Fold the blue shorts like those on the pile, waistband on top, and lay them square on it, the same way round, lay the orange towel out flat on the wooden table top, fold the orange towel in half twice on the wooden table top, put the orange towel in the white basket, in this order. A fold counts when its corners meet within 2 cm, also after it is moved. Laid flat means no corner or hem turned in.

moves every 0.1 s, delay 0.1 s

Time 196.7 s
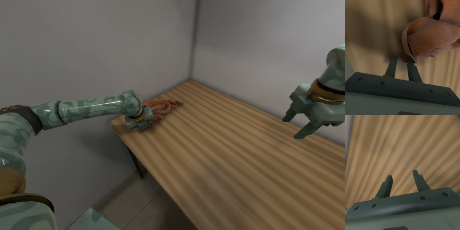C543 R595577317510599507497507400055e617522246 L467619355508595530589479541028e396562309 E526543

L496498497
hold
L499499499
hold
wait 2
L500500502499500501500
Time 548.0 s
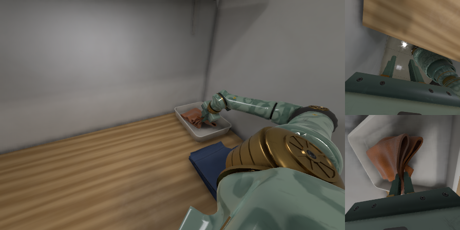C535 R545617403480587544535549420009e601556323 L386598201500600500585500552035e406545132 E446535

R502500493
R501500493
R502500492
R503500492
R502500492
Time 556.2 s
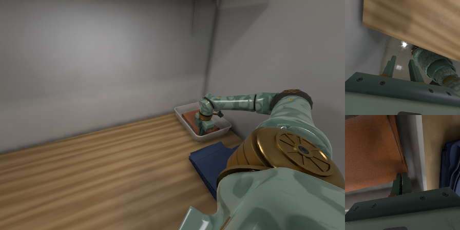C535 R542631384499600503540504409005e591549335 L386598202500600500585500552035e406545132 E446535

hold
hold
R501500499
R501498499
R500496499
R500494500
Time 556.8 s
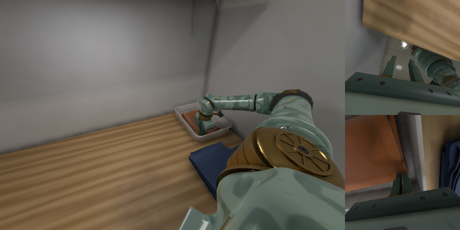C535 R542631384499600503540504409005e591549335 L386598202500600500585500552035e406545132 E446535

R501493500
R501491500500500500506
R501489500
R501488500500500500508
R501487501
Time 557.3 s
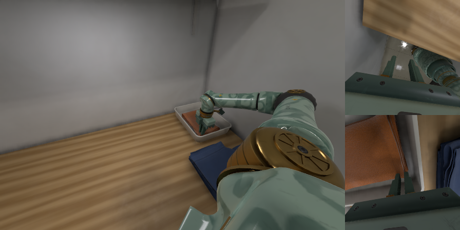C535 R542626384499600503540504408019e593549334 L386598201500600500585500552035e406545132 E446535

R502486502501500500513
R504486502502500501500
R505487503503500502512
R506488503504500501500
R506488503504500501509e507504492
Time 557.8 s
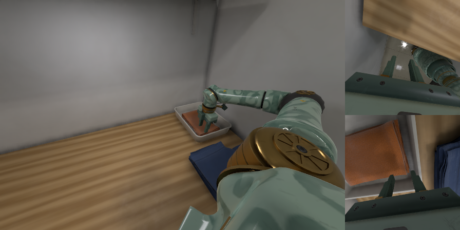C535 R544619385497600507540508409044e595549331 L386598201500600500585500552035e406545132 E446535

R507489504503500501500
R507490504502500501507
R506491503502500501500
R505493502502500501500
R503496501
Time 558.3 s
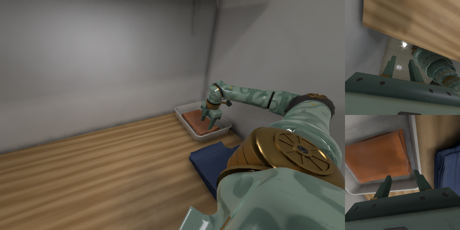C535 R547613387495599512540513409060e598549328 L386598201500600500585500552035e406545132 E446535

hold
hold
R499495498500500500504
R497490496500500500509
R495487494
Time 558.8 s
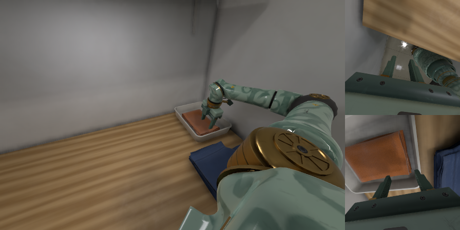C535 R547612387494599512540514409064e599549327 L386598201500600500585500552035e406545132 E446535

R494485493500500500506
R493483492
R492481491500500500508
R491481490e500502500
R490480490500500500507e499502501
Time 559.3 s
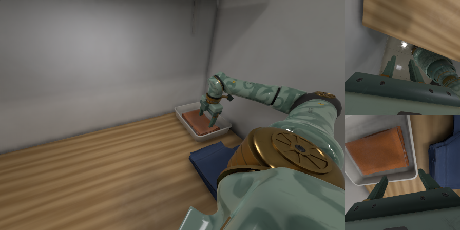C535 R543602382495599513540514409083e600547326 L386598201500600500585500552035e406545132 E446535

R488480488
R487480487500500500503
R485481486
R484482485499500500503
R483483484
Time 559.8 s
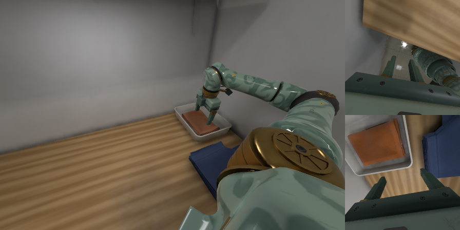C535 R536592376495599513540514409096e599547327 L386598201500600500585500552035e406545132 E446535

R482485483
R481487482499500500500
R480488481499500500505
R479489481499500500500
R479490481
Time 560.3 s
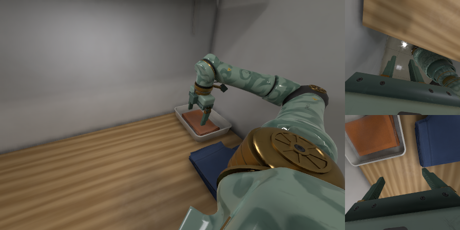C535 R527585367495599512540513409101e595544332 L386598201500600500585500552035e406545132 E446535

R478492481499499500500
R479493482499499500505
R480494482499500500500
R480495482
R482495483499500500500
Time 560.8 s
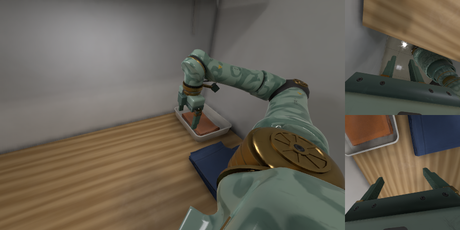C535 R514580355495599511540512409106e588543339 L386598201500600500585500552035e406545132 E446535

R483496484499500499503
R484496486
R486497488499500500500
R488497489
R490498491
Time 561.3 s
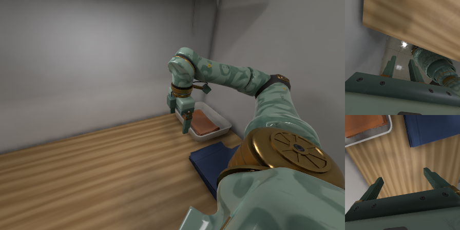C535 R505578348496599510540510409109e579541345 L386598201500600500585500552035e406545132 E446535

R494499495
hold
R501499500
hold
hold
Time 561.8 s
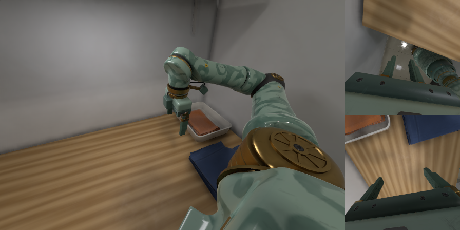C535 R503578346496599510540510409109e576541347 L386598201500600500585500552035e406545132 E446535

hold
hold
hold
hold
hold
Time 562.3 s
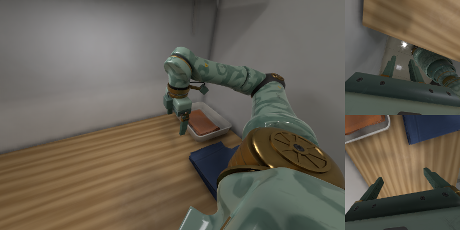C535 R503578346496599510540510409109e576541346 L386598201500600500585500552035e406545132 E446535

hold
hold
hold
hold
hold
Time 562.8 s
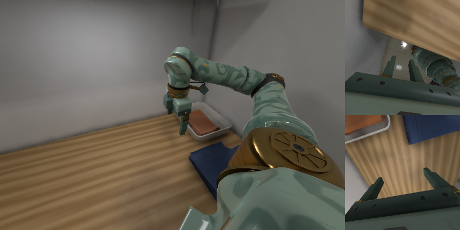C535 R503578346496599510540510409109e576541346 L386598201500600500585500552035e406545132 E446535

done
